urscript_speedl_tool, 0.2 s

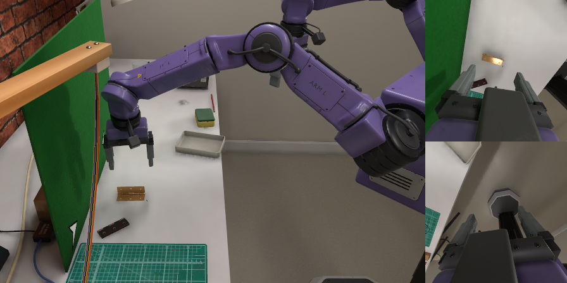R 220 380 967, 0 100 0, 69 0 72, 94. L -191 550 775, -1 99 12, 98 -1 19, 88. Camera 673, 2 53 85, 100 -4 0

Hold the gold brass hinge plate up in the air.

speedl(in_tool([0.001, -0.001, 0.001, 0.00, 0.00, 0.00]), a=5) # right
rq_move(0) # right
speedl(in_tool([-0.005, -0.022, 0.153, -0.07, 0.07, 0.35]), a=5) # left
rq_move(16) # left
